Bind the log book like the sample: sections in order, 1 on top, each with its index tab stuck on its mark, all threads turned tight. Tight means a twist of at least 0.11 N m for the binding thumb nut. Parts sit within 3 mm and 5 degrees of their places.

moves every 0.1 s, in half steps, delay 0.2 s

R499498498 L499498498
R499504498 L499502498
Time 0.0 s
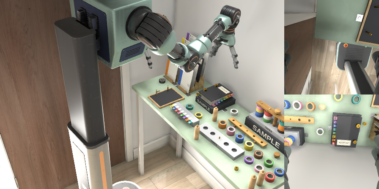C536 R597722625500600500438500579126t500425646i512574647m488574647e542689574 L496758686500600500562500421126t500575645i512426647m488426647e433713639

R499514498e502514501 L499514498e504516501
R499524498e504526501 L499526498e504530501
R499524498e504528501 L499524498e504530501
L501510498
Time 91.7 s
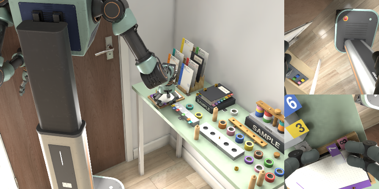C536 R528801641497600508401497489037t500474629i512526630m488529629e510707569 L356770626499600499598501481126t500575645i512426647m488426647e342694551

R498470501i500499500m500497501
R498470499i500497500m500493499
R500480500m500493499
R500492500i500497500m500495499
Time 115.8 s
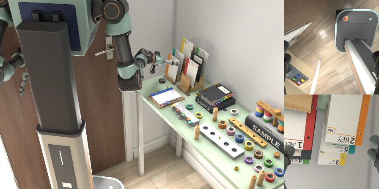C536 R534760688564548560427515566118t500431646i512566646m488567647e484718576 L356770626499600499598501481126t500575645i512426647m488426647e342694551

R503466551529522483500
R513480553527520485500
R525498554524516488500
R539520548515510492500
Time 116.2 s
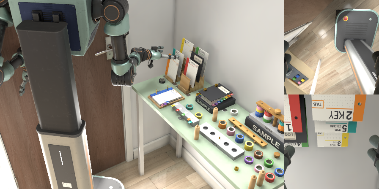C536 R535752700580523556442505581118t500431646i512566646m488567647e475720589 L356770626499600499598501481126t500575645i512426647m488426647e342694551

R546538537507506496500
R545544527
R538540521
R527530514
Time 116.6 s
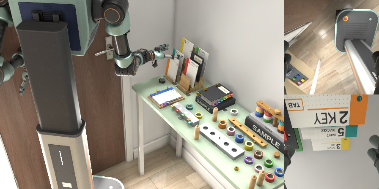C536 R543757710584513552448500585118t500431646i512566646m488567647e478718607 L356770627499600499598501481126t500575645i512426647m488426647e342694551

R517520507
R508510502
hold
hold
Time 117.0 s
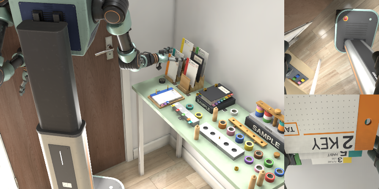C536 R549763713584514552448500585118t500431646i512566646m488567647e482714616 L356770627499600499598501481126t500575645i512426647m488426647e342694551

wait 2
R500496494t500505500i500495500m500496500
R500496492500498500500t500513500i500488500m500488500
Ri500488500m500488500
Ri500495500m500495500
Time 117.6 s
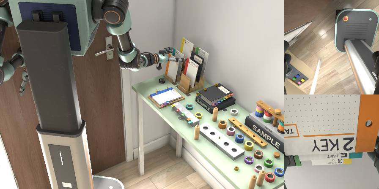C536 R549763713584514552448500585117t500432646i512566646m488566647e482714616 L356770627499600499598501481126t500575645i512426647m488426647e342694551

Rt500498500
Rt500503502i500494501m500496501
Rt500509502i500489501m500491501
Rt500513502m500490501
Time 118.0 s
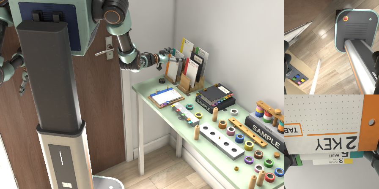C536 R549763712584514553447500585102t500439645i512559646m488559646e483715615 L356770627499600499598501481126t500575645i512426647m488426647e342694551

Rt500515501i500487501m500488501
R501494498t500516501
R502476501
R504452501
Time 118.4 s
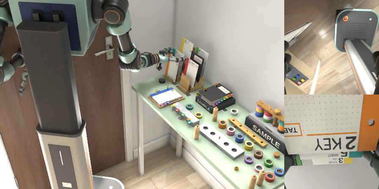C536 R549763712584514553447500585100t500439646i512557646m488557647e483715615 L356770627499600499598501481126t500575645i512426647m488426647e342694551

R508422502t500515501
R511400505
R513390506
R513392506499502502500
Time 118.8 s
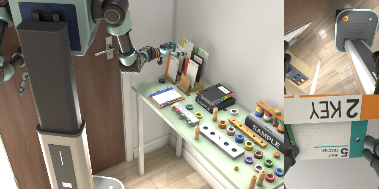C536 R550751713584514553447500585100t500440646i512557646m488557647e483716610 L356770627499600499598501481126t500575645i512426647m488426647e342694551

R504400499495502511500
R494414492485502523500
R480440482478500534500
R469466475474498541500
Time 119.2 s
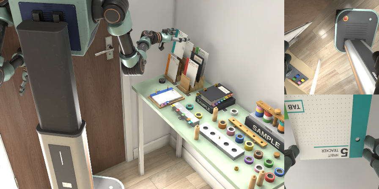C536 R552730714583520551448499585100t500440646i512557646m488557647e486717606 L356770627499600499598501481126t500575645i512426647m488426647e342694551

R472508459473498545500
R480542445473500545500
R489570433473500545500
R493584426473500545500
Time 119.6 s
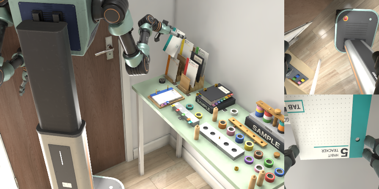C536 R547726708574549546447499585100t500440646i512557646m488557647e491716605 L356770627499600499598501481126t500575645i512426647m488426647e342694551

R494592422471500546500
R494592422471500546500
R494590424473502547500
R494594424473502547500
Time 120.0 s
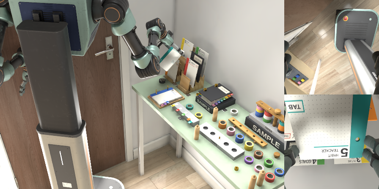C536 R544746691550581532447500585100t500440646i512557646m488557647e503713596 L356770627499600499598501481126t500575645i512426647m488426647e341694551

R493594426473500547500
R493592426473500545500
R494592432476500541500
R494586445480500534500
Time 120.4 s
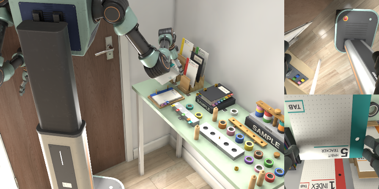C536 R542767675520597513448499585100t500440646i512557646m488557647e513708590 L356770627499600499598501481126t500575645i512426647m488426647e341694551

R496570468488500520500
R495552486495500509500
R497528497
hold
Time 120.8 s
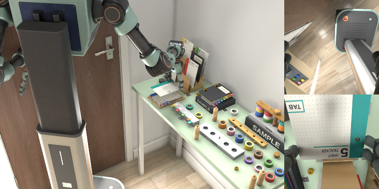C536 R542784665500600501448499586100t500440646i512557646m488557647e515707591 L356770626499600499598501481126t500575645i512426647m488426647e342694551

R498498499501500498500
hold
R498498499
hold
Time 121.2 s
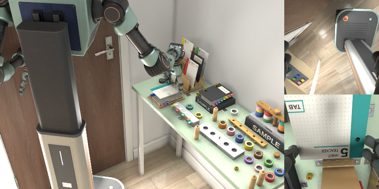C536 R541787664499600501448499585100t500440646i512557646m488557647e514708592 L356770627499600499598501481126t500575645i512426647m488426647e342694551

hold
R500502508499500498500
R501506513
R499510510
R499514504
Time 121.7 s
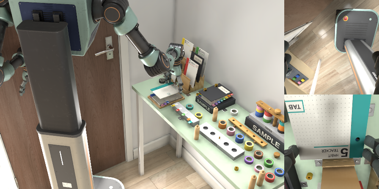C536 R541787665500600501448499585100t500440646i512557646m488557647e513708593 L356770626499600499598501481126t500575645i512426647m488426647e342694551

R498522499
R499526498
R498528499
R498526499
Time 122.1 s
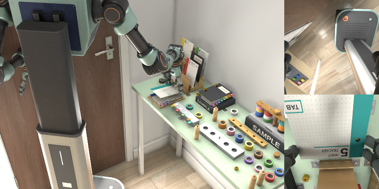C536 R542791667500600501448500585100t500440646i512557646m488557647e511709596 L356770627499600499598501481126t500575645i512426647m488426647e342694551

R498516499
hold
hold
hold
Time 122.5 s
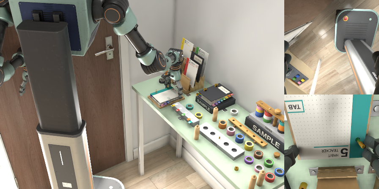C536 R541796666500600501448500586100t500440646i512557646m488557647e510709599 L356770627499600499598501481126t500575645i512426647m488426647e342694551

Rt500511501i500490501m500491501
Rt500504500i500497500m500497500
Rt500499500i500501500m500501500
Rt500498500i500502500m500502500
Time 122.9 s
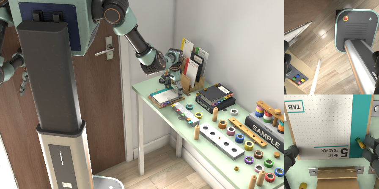C536 R541796666501600501448500585100t500439646i512556646m488557647e509709599 L356770627499600499598501481126t500575645i512426647m488426647e342694551

Rt500497500i500504500m500504500
Rt500496500i500505500m500505500
Rt500496500i500507500m500506500
Rt500498500i500505500
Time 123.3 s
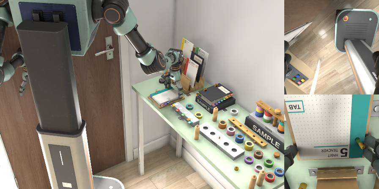C536 R541796667501600501448500585106t500436646i512559646m488559647e509709599 L356770627499600499598501481126t500575645i512426647m488426647e342694551

Rm500503500
Rt500501500
R501494498
R500474500
R498452499
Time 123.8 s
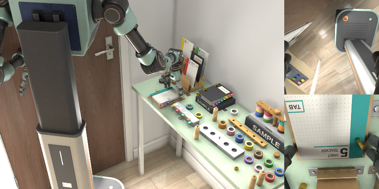C536 R541796667500600501448500585114t500433645i512565646m488565647e509709599 L356770627499600499598501481126t500575645i512426647m488426647e342694551

R499442498
R499448498
R499468498
R500488500
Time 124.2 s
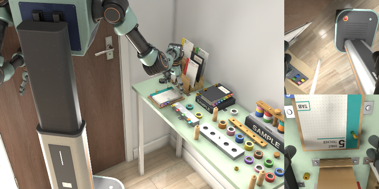C536 R541787666501600501448500585114t500434645i512565646m488565647e512708595 L356770627499600499598501481126t500575645i512426647m488426647e342694551

hold
hold
R499496496t500505500i500495500m500496500
R501496488501502498500t500513500i500488500m500489500
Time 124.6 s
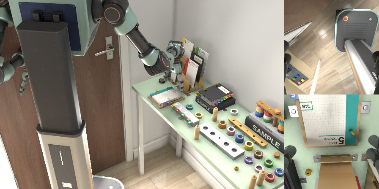C536 R542785666501600501448500585114t500434645i512565646m488565647e514708594 L356770627499600499598501481126t500575645i512426647m488426647e342694551

R504496478501504498500t500512500i500488500m500489500
R505496472t500509500i500488500m500489500
R505494466500504500500t500505500i500488500m500489500
R507494458502506499500t500504500i500488496m500488498
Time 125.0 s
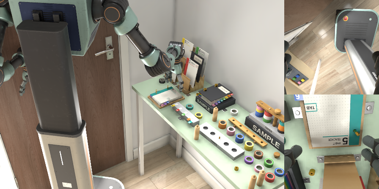C536 R542784664501600501450500586093t500445645i512554646m488555647e514707591 L356770627499600499598501481126t500575645i512426647m488426647e342694551

R511494453502508499500t500505500i500488492m500488494
R510494449501508498500t500507500i500487485m500488488
R510494447501508498500t500508497i500488488m500488486
R510494449502506499500t500509493i500489491m500489489
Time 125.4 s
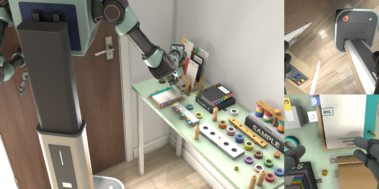C536 R544783655502600502454500589073t500450646i512539641m488541643e519704582 L356770627499600499598501481126t500575645i512426647m488426647e342694551

R510494449502506499500t500509490i500490497m500490494
R510494449500508500500t500511487i500490499m500490498
R510496449500508500500t500511490i500488500m500487500
R510498449502506499500t500509494i500495500m500488500
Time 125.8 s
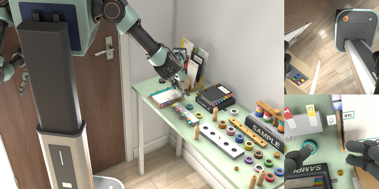C536 R547782644504600503458499591048t500461638i512526631m488528631e524697572 L356770626499600499598501481126t500575645i512426647m488426647e342694551

R510498449502506499500t500507498i500495500m500495500
R509498451501508498500t500505500i500496500m500496500
R509500451501508498500t500505500m500498500
R509502451501508498500t500508500
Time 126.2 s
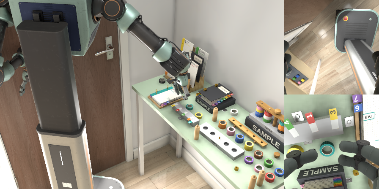C536 R549782633505600503463498593028t500472630i512518631m488517631e530688563 L356770626499600499598501481126t500575645i512426647m488426647e342694551

R510502449502508499500
R510504449502508499500t500506500
R510506449501506498500t500505500
R511506451501506498500t500501499i500499499m500499499
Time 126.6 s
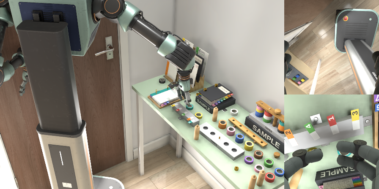C536 R552783622506600504469498595018t500480630i512515631m488515631e536677559 L356770626499600499598501481126t500575645i512426647m488426647e342694551

R512506449501508498500t500503497i500497498m500497498
R510506449500508500500t500502500i500500499m500500499
R509506451501508498500i500501500m500501500
R509508451501506498500
